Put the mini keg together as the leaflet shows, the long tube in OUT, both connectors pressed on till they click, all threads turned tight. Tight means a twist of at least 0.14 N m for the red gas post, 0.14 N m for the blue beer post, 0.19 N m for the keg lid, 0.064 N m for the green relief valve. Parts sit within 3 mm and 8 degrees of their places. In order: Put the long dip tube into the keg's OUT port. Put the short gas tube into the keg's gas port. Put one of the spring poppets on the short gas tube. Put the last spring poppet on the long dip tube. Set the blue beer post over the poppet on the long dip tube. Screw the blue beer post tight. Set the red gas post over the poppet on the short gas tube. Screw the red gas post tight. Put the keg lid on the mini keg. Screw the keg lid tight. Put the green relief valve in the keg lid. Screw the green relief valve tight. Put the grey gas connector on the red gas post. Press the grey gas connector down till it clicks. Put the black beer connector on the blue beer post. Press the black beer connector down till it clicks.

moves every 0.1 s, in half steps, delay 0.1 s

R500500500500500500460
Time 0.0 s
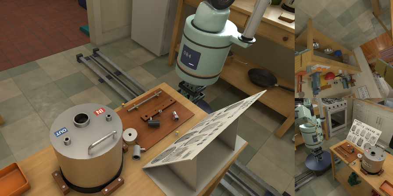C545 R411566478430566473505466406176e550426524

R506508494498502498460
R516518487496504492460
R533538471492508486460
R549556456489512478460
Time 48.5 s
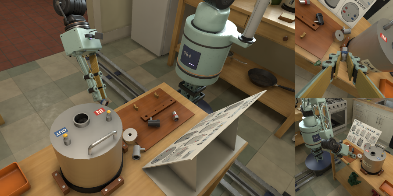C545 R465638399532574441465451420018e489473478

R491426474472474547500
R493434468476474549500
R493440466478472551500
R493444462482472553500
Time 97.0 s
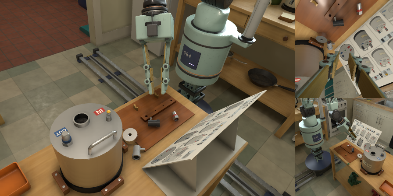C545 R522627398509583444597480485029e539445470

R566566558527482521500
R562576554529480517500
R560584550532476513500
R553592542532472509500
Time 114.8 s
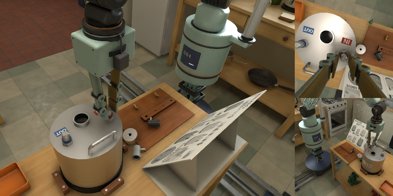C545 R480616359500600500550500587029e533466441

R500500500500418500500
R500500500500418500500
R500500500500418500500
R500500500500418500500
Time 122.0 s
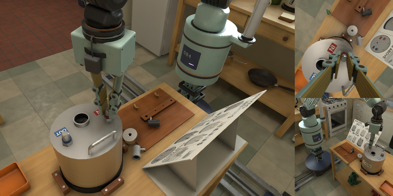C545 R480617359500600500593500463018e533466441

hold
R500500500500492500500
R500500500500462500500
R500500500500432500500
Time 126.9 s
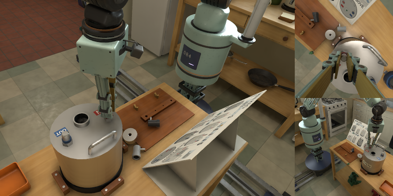C545 R480617359500600501468500405018e533466441

R502500500500582500500
R500500500500582500500
R500500500500582500500
R500500500500582500500
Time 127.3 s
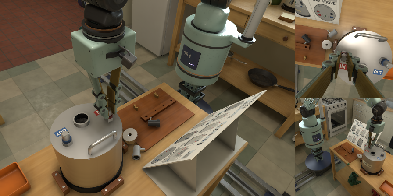C545 R480617359500600501419500441018e533466441

R500500500500582500500
R500500500500582500500
R500500500500582500500
R500500500500584500500
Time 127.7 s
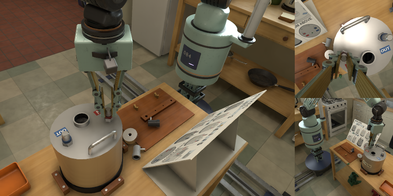C545 R480617359500600500400500499018e533466441

R500500500500582500500
R500500500500582500500
R500500500500582500500
R500500500500582500500
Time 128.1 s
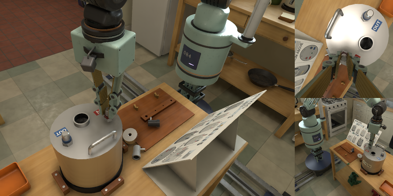C545 R480617359501600500418500558018e533466441

R500500500500582500500
R500500500500582500500
R500500500500582500500
R500500500502582500500
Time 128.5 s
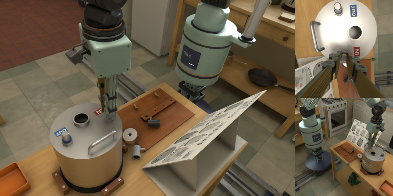C545 R480617359500600500467500594018e533466441

R500500500502582500500
R500500500500582500500
R500500500500582500500
R500500500500582500500
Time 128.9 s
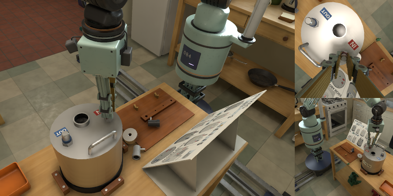C545 R480617359500600500528500596018e533466441

R500500500500582500500
R500500500500582500500
R500500500500582500500
R500500500500582500500
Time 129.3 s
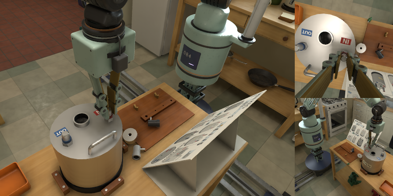C545 R480617359500600500578500562018e533466441

R500500500500582500500
R500500502500582500500
R500500500500582500500
R500500500500582500500
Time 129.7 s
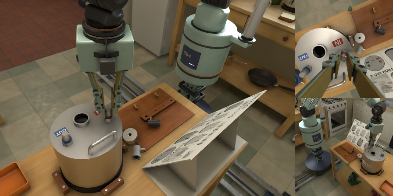C545 R480617359500600500600500505018e533466441

R500500500500574500500
R500500502500546500500
hold
hold
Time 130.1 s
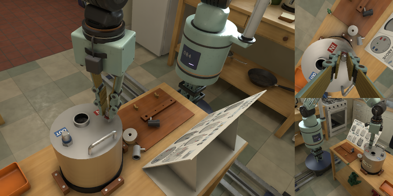C545 R480617359500600500593500463018e533466441

R500500500502498498511
hold
R500500500500500500500
hold
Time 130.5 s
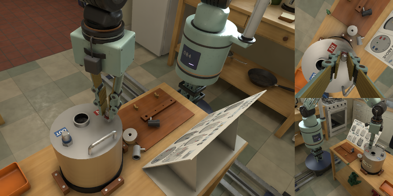C545 R480617359500600501593500463029e533466441

hold
R500502500500478500500
R500500502500444500500
R500500500500424500500
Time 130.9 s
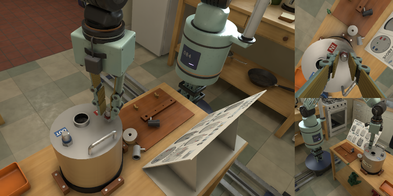C545 R480617359500600500597500474029e533466441

R500500500500418500500
R500500500500418500500
R500500500500418500500
R500500500500418500500
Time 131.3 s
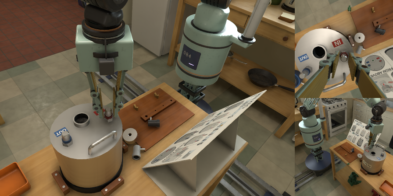C545 R480617359500600500594500534029e533466441

R500500500500418500500
R500500500500418500500
R500500500500418500500
R500500500500418500500
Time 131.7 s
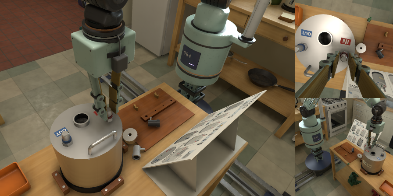C545 R480617359500600500563500578029e533466441

R500500500500418500500
R500500500500418500500
R500500500500418500500
R500500500500418500500
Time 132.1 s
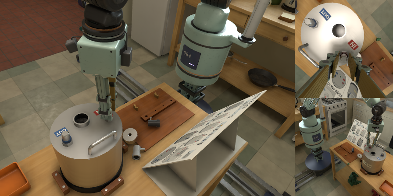C545 R480617359500600500498500600029e533466441

R500500500500418500500
R500500500500418500500
R500500500500418500500
R500500500500418500500
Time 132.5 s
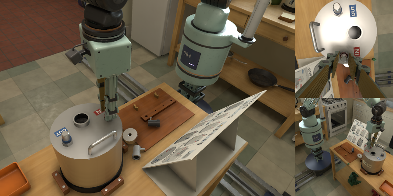C545 R480617359500600500441500580029e533466441

R500500500500418500500
R500500500500418500500
R500500500500418500500
R500500500500418500500
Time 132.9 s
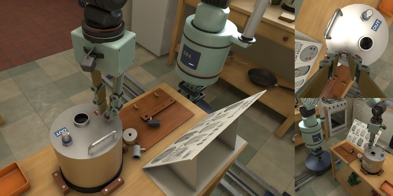C545 R480617359500600500408500538029e533466441

R500500500500418500500
R500500500500418500500
R500500500500418500500
R500500500500418500500
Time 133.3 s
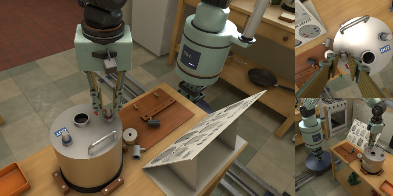C545 R480617359500600500405500470029e533466441

R500500500500418500500
R500500500500418500500
R500500500500418500500
R500500500500418500500
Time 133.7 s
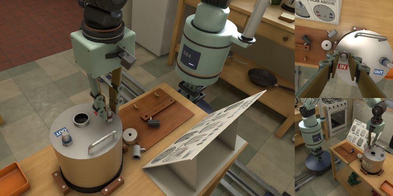C545 R480617359500600501440501420029e533467441

R500500500500418500500
R500500500498426500500
R500500500498456500500
R500500500500486500500
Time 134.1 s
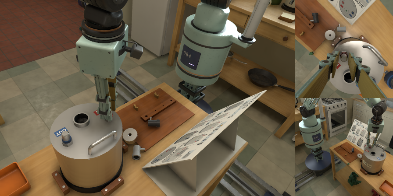C545 R480617359500600500492500400029e533466441

hold
hold
R500500500500500500471
hold
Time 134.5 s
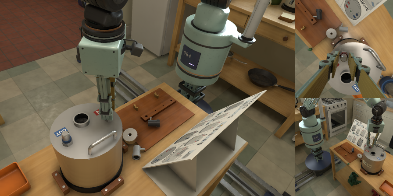C545 R480617359500600500494500400029e533466441

hold
hold
hold
hold
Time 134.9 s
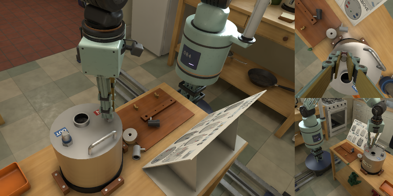C545 R480617359500600500494500400018e533466441

R500500500500508500500
R500500500500538500500
R500500500500568500500
R500500500500580500500
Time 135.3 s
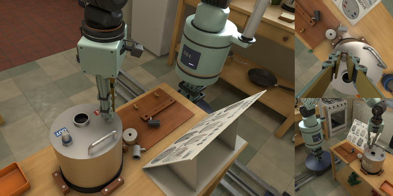C545 R480617359500600500475500403018e533466441

R500500500500582500500
R500500500500582500500
R500500500500582500500
R500500500500582500500
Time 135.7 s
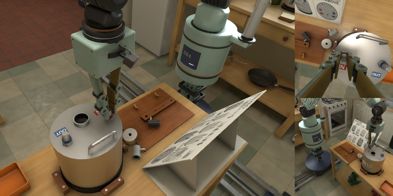C545 R480617359500600500424500435018e533466441

R500500500500582500500
R500500500500582500500
R500500500500582500500
R500500500500582500500
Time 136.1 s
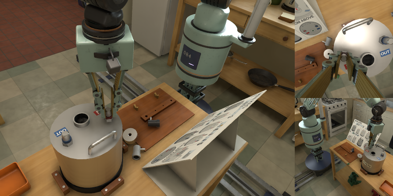C545 R480617359500600500400500492018e533466441

R500500500500582500500
R500500500500582500500
R500500500500582500500
R500500500500582500500
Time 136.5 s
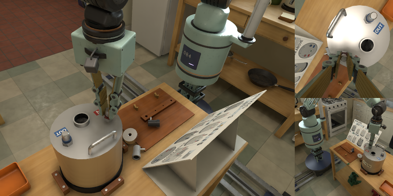C545 R480617359500600500414500551018e533466441

R500500500500582500500
R500500500500582500500
R500500500500582500500
R500500500500584500500
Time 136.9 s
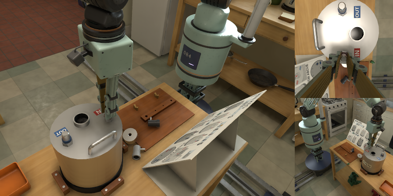C545 R480617359500600500460500591018e533466441

R500500500500582500500
R500500500500582500500
R500500500500582500500
R500500500500582500500
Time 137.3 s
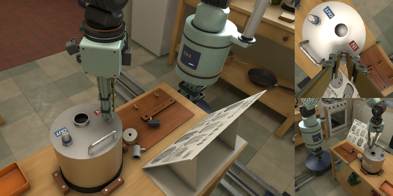C545 R480617359500600500520500598018e533466441

R500500500500582500500
R500500500500582500500
R500500500500582500500
R500500500500582500500
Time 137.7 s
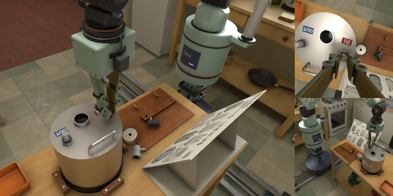C545 R480617359500600500573500568018e533466441

R500500500500582500500
R500500500500582500500
R500500500500582500500
R500500500500584500500
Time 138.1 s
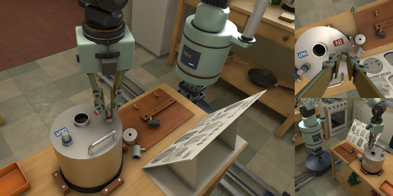C545 R480618359500600500599500513018e533466441

R500500500500582500500
R500500500500560500500
R500500500500528500500
hold
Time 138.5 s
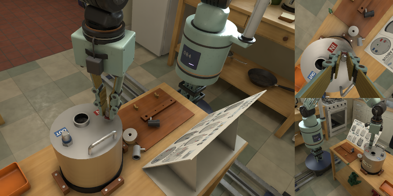C545 R480618359500600500593500464018e533466441

hold
R500500500500498500511
hold
hold
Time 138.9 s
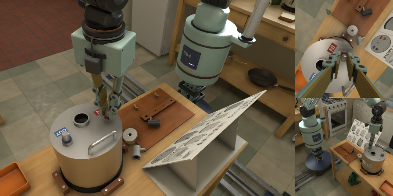C545 R480618359500600500593500463025e533466441

hold
R500500500500492500500
R500500500500464500500
R500500500500434500500
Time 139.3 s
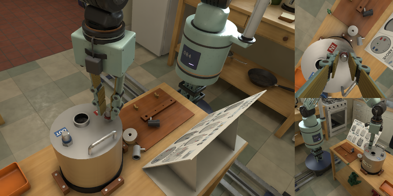C545 R480618359500600500597500474029e533466441

R500500500500420500500
R500500500500416500500
R500500500500418500500
R500500500500418500500
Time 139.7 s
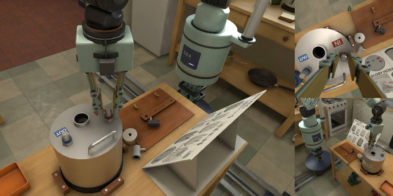C545 R480618359500600500596500527029e533466441

R500500500500418500500
R500500500500418500500
R500500500500418500500
R500500500500418498500
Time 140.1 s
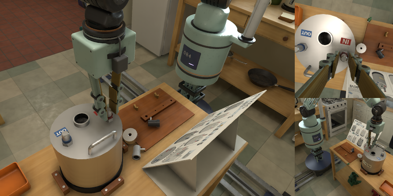C545 R480618359500600500557500582029e533466441

R500500500500418500500
R500500500500418500500
R502500500500418500500
R500500500500418500500
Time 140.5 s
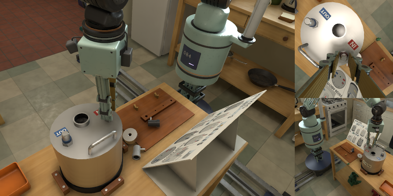C545 R480617359500600500499500600029e533466441

R500500500500418500500
R500500500500418500500
R500500500500418500500
R500500500500418500500
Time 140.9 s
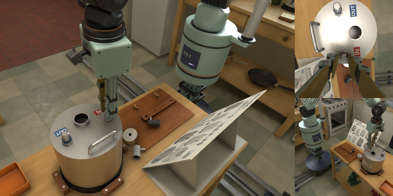C545 R480618359500600500441500580029e533466441

R500500500500418500500
R500500500500418500500
R500500500500418500500
R500500500500418500500
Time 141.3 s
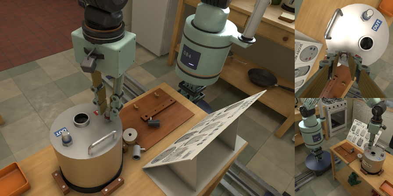C545 R480617359500600500405500531029e533466441

R500502500500418500500
R500500500500418500500
R500498500500418500500
R500500500500418500500
